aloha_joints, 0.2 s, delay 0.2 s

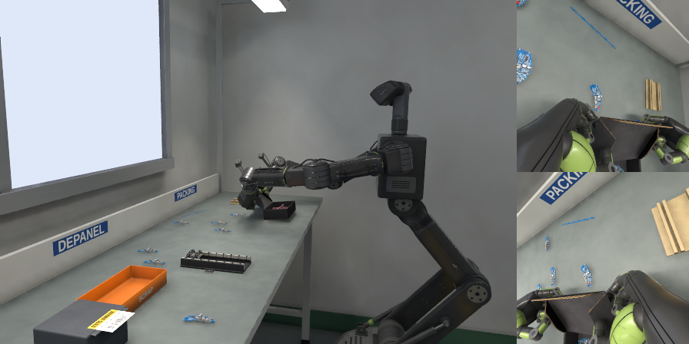R joints 55 19 -35 67 77 -73 71, 604 -27 80, -25 92 -30, 73 -3 -68, 13, tips 17 26 107, 17 66 107, 6 43 73, -10 40 66, -21 39 59. L joints 80 35 -88 62 128 -54 54, 605 82 84, -30 -90 -30, -73 1 68, 13, tips 17 -27 107, 18 -66 108, 6 -43 73, -10 -40 66, -22 -39 59. Torso joints 383. Base. Camera 170 1749 444, 24 -96 -14, -97 -25 1
[1.398, 0.603, -1.537, 1.082, 2.234, -0.936, 0.943, 0.13, 0.017, -0.027, 0.107, 0.018, -0.066, 0.108, 0.006, -0.043, 0.073, -0.010, -0.040, 0.066, -0.022, -0.039, 0.059, 0.955, 0.330, -0.619, 1.176, 1.341, -1.278, 1.244, 0.14, 0.017, 0.026, 0.107, 0.017, 0.066, 0.107, 0.006, 0.043, 0.073, -0.010, 0.040, 0.066, -0.021, 0.039, 0.059, 0.383, 0.000, 0.000, 0.000]

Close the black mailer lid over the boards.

[1.401, 0.613, -1.539, 1.108, 2.231, -0.930, 0.956, 0.03, 0.017, -0.035, 0.104, 0.019, -0.057, 0.105, 0.006, -0.044, 0.071, -0.010, -0.040, 0.064, -0.021, -0.039, 0.058, 0.950, 0.336, -0.619, 1.201, 1.341, -1.281, 1.260, 0.09, 0.017, 0.027, 0.106, 0.018, 0.058, 0.108, 0.006, 0.043, 0.074, -0.010, 0.040, 0.066, -0.022, 0.039, 0.059, 0.383, 0.000, 0.000, 0.000]
